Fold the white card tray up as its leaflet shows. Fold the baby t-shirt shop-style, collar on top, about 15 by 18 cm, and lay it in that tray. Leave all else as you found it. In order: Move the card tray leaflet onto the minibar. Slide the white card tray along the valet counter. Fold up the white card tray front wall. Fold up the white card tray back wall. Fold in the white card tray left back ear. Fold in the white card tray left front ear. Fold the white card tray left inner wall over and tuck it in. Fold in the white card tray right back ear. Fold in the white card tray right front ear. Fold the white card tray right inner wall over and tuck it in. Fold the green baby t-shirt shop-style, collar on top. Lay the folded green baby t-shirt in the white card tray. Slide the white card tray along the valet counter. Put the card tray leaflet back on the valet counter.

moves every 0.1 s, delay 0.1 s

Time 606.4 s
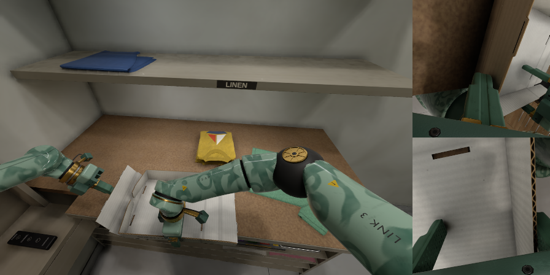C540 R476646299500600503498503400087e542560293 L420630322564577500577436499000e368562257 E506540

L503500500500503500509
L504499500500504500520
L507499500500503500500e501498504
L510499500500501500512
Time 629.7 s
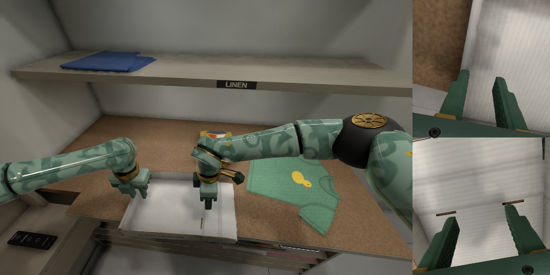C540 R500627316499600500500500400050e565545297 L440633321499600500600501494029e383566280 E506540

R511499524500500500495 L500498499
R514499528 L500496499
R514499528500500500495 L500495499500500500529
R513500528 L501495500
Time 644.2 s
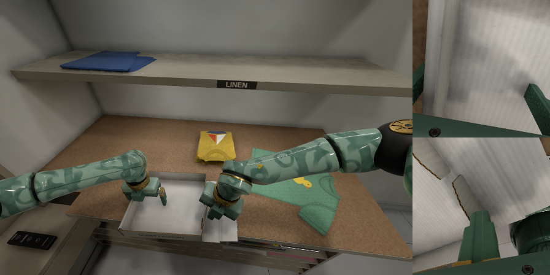C540 R502632304474597502589525461000e581546294 L446647322502600500600498494110e388574281 E506540

R503501499500499501500
R506502498501498502500
R511503495502497504500
R516504493502495505500 L499504500500500503500
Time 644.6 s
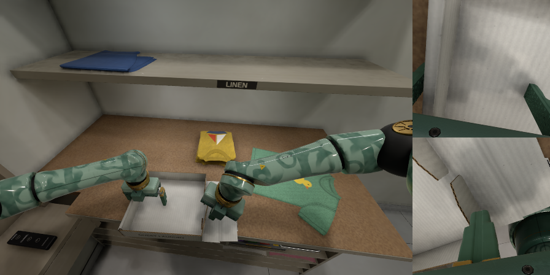C540 R504632303472596502589527463000e585547292 L446647322502600500600498494109e388574281 E506540

R521505490503494507500
R523505489504493508500 L500505500500499504500
R524506489504493508500
R524506489504493508500 L499505500
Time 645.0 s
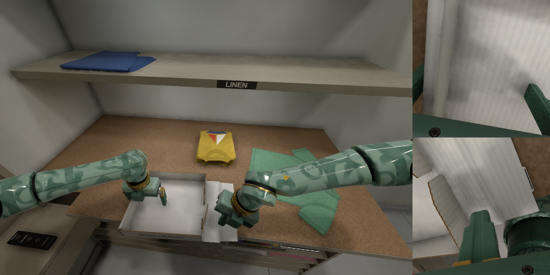C540 R513634299462592504589538473000e599549286 L446646322500600500600500494109e389574282 E506540

R524506489503492508500 L499505500500499503500
R524505489504492508500 L499505500500499504500
R524505489504493508500
R522505490503494508500e526504475
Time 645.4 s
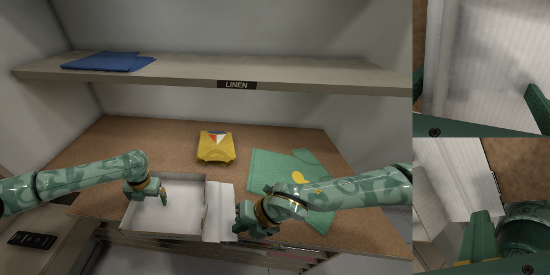C540 R523637294450587504586550485000e612551276 L446646322499600500600501494109e389574282 E506540

R514503494502496505500e516504483 L499506500
hold
R500500500
hold
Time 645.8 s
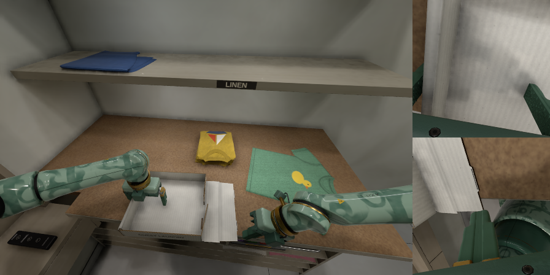C540 R528638292445583504583555491000e616552271 L446646322499600500600501494109e389574282 E506540

R500501500
R501502500500499501500
R502504499500499502500
R504507498501498504500e507509491
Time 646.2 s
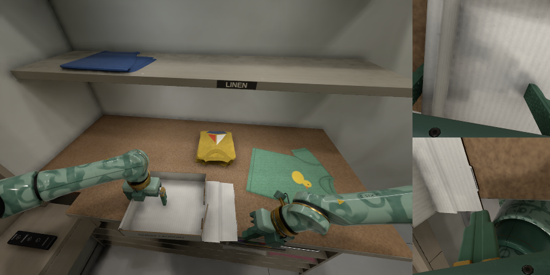C540 R528639291444583504583556492000e617552271 L446646322499600500600501494109e389574282 E506540

R505510497502498506500e509514486
R504512497502498506500e506513489
R501513497501498505500
R497515499500499503500
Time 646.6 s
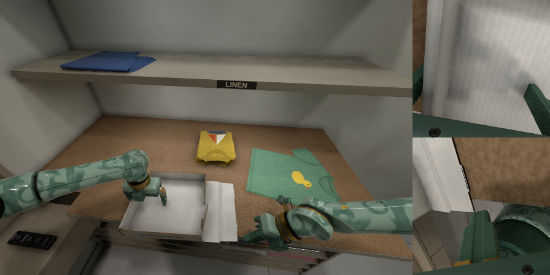C540 R530643290438578504578562495000e619558267 L446646322499600500600501494109e389574282 E506540

R494514500500500502500
R492512501500500501500
R491510501
R492507501
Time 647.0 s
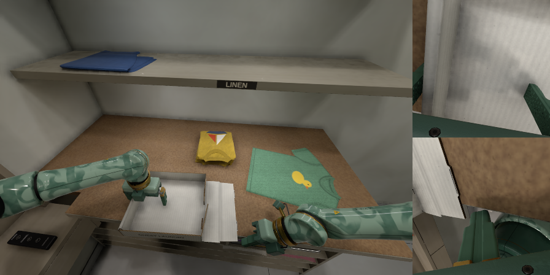C540 R527649290436577504576564496000e616562269 L446646322499600500600501494109e389574282 E506540

R495505501
hold
hold
hold
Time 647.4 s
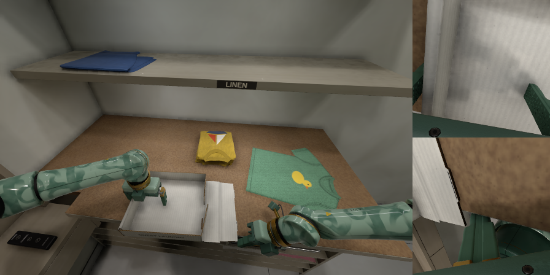C540 R525650290436577504577564496000e615563270 L446646322499600500600501494109e389574282 E506540

R494497501
R490494501
R492491501
R495488501
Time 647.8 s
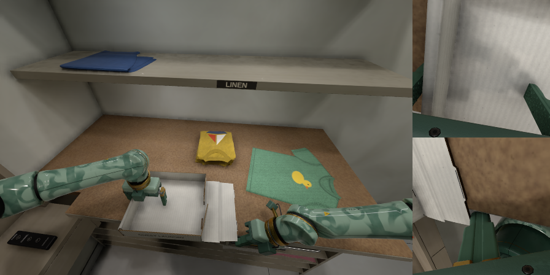C540 R523648290436577504577564495000e614563270 L445646322499600500600501494109e389574282 E506540

R494485501
R492484502 L500506500500500503500
R491483504
R490482507
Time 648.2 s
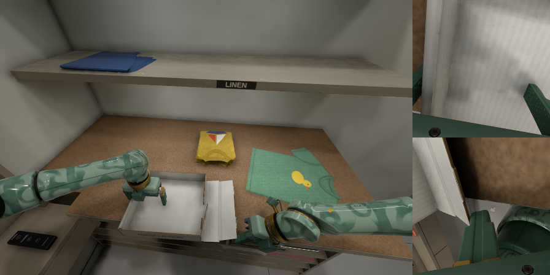C540 R521642291436577504577564495000e615561270 L446646322499600500600501494109e389574282 E506540

R490482511 L499506499
R489483516
R490485521
R491487525
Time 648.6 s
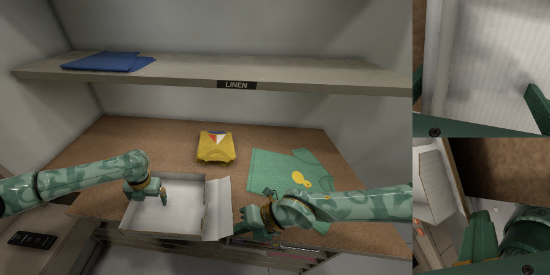C540 R517635296436577503577564496000e613557274 L446646322499600500600501494109e389574282 E506540

R492489528
R492490530
R492491531
R492491531
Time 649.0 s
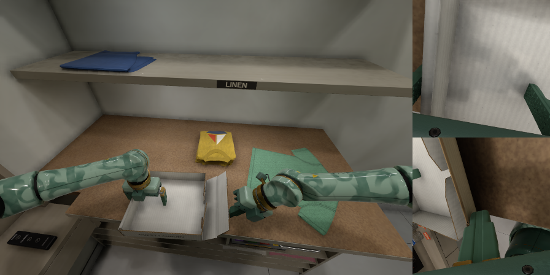C540 R514631308436577503577564496000e608555279 L446646322499600500600501494109e389574282 E506540

R492493527
R492495523
R491495516
R492496510
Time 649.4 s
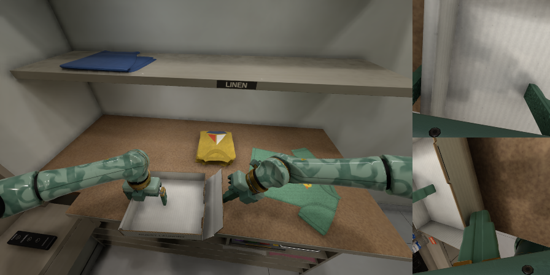C540 R511628317436577503577564496000e603555282 L446646322499600500600501494109e389574282 E506540

R495497505
R498499502
R499500501
hold
hold
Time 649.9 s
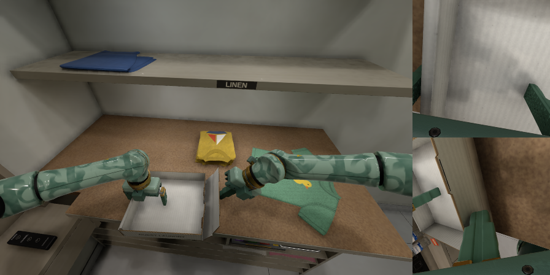C540 R509627319436577503577564496000e602555283 L446646322499600500600501494109e389574282 E506540

R497500502500499500509
R493499503500499500520
R491500503
R491501502500500500510e493498505
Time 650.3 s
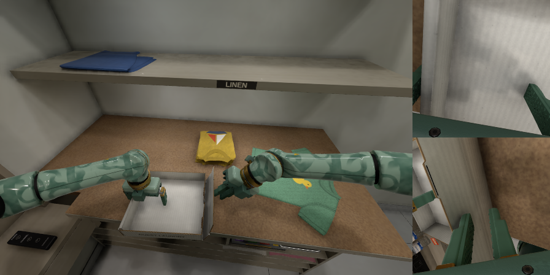C540 R507627319436577503577564497020e600555284 L446646322499600500600501494110e389574282 E506540

R490503501e492500505
R489505500500500500507e491502505
R489506500e491504504
R491506500e491503504
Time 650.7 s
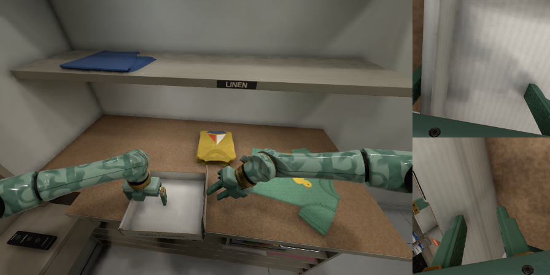C540 R503628320436577503577564497037e596556286 L446646322499600500600501494109e389574282 E506540

R491506501500500498500
R491505501500500496500
R491505501500500494500
R491505501499500493500
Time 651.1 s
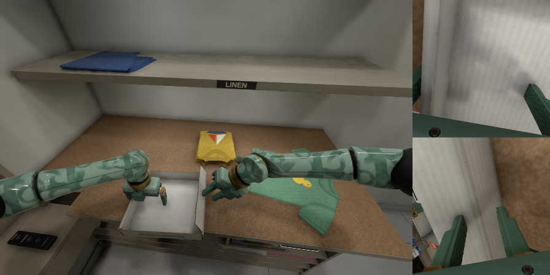C540 R499630320439579503579561497037e591555289 L446646322499600500600501494109e389574282 E506540

R492506501499500491500
R493505501499500490497
R495505501500500490500
R497505501500500491500
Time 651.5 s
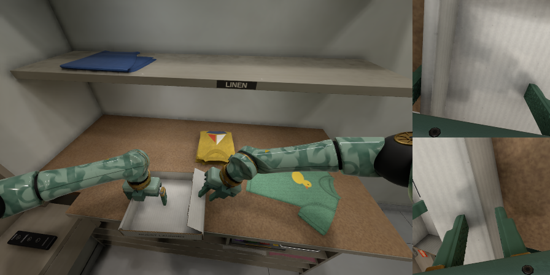C540 R497631320450586502586550496034e584550293 L446646322499600500600501494109e389574282 E506540

R498504501500500494500
hold
hold
hold
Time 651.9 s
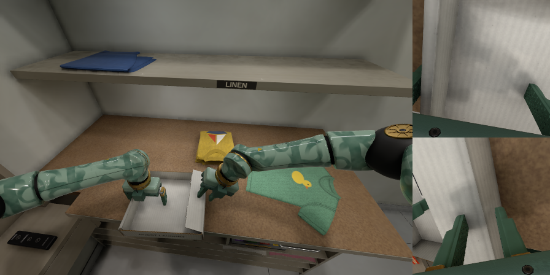C540 R496632320454589502589546496033e581548294 L446646322499600500600501494109e389574282 E506540

R498503501500500497496
R497504501500500495494
R497505501499500493500
R499506501499500493500
